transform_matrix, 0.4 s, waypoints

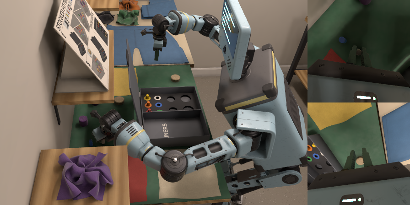R 587 -268 141, 6 1 -100, 20 -98 0, 22. L 702 289 33, 33 -25 -91, -62 -78 -1, 15. Base. Camera 284 1167 1126, 15 -73 -67, -97 -24 3
right matrix: 0.979 0.198 0.056 0.587 0.197 -0.980 0.011 -0.268 0.057 0.000 -0.998 0.141; gripper: 0.022
left matrix: 0.706 -0.624 0.335 0.702 -0.570 -0.782 -0.253 0.289 0.419 -0.012 -0.908 0.033; gripper: 0.015
base: 0.000 0.000 0.000

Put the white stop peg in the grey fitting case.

right matrix: 0.979 0.198 0.057 0.586 0.197 -0.980 0.011 -0.268 0.058 0.001 -0.998 0.141
left matrix: 0.720 -0.604 0.342 0.678 -0.553 -0.797 -0.244 0.311 0.420 -0.013 -0.907 0.059; gripper: 0.009
